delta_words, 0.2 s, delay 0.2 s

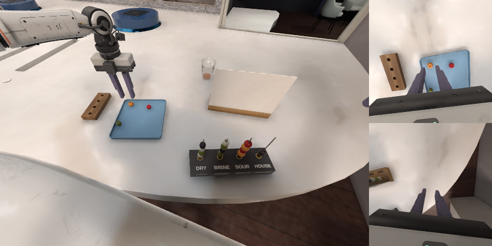R 552 265 287, 0 100 0, 83 0 -55, 30. L -245 374 463, 0 100 -1, 100 -1 -5, 34. Base. Head 20 51. Camera 443, 0 77 63, 100 0 0

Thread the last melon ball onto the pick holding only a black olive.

R right 0 L left 1 down 4 away 1 tipaway 0 B500500500
